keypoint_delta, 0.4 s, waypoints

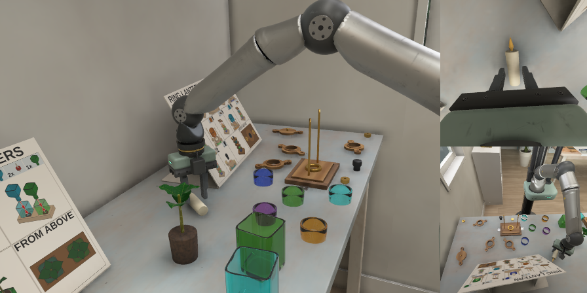R -89 451 872, 0 100 0, 89 0 45, 37. Base. Camera 489, -2 34 94, 100 6 0

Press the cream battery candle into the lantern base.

R501524500499500500499500500
